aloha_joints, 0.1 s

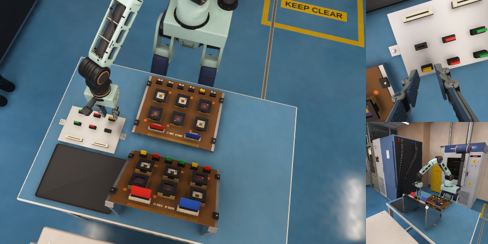R joints 20 36 -3 95 3 49 -25, 519 -201 915, 1 0 -100, 0 -100 0, 33. Torso joints 355. Base. Camera 925 97 1918, -40 -2 -91, -22 97 7
[0.349, 0.634, -0.059, 1.656, 0.049, 0.847, -0.428, 0.24, 0.355, 0.000, 0.000, 0.000]

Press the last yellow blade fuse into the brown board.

[0.348, 0.637, -0.059, 1.660, 0.048, 0.838, -0.428, 0.24, 0.355, 0.000, 0.000, 0.000]
